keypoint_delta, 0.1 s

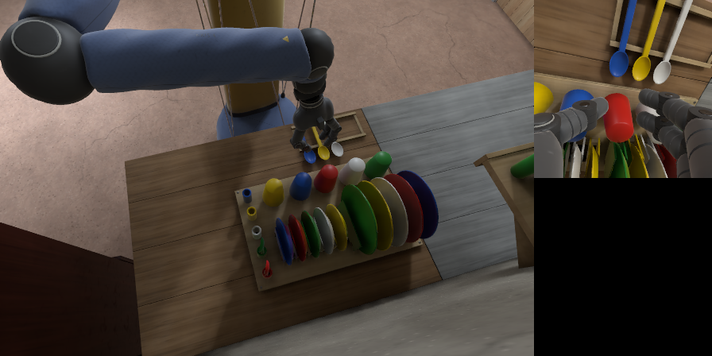R 155 777 450, 22 97 -8, 89 -16 42, 35, tips 0 -30 177, 15 28 178, -15 28 178. Base. Camera 927, 1 92 39, 100 -1 0

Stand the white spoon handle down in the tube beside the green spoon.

R548511525467500533464510520i500500500m500500501
